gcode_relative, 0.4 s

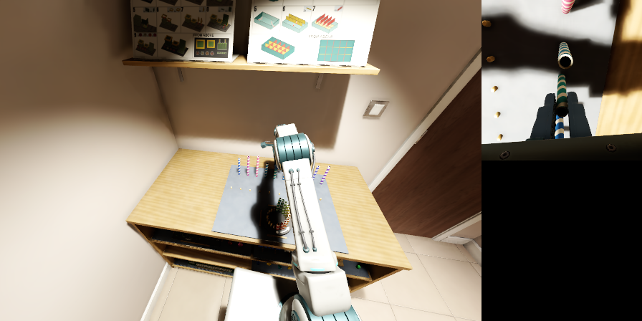R 705 100 912, 0 0 -100, 98 19 0, 12. Base. Camera 6 167 1550, 73 15 -66, 20 -98 0

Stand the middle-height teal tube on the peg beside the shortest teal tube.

G91 G1 X-18.4 Y-0.2 Z31.2 A0.0 B0.0 C0.0 S9.5
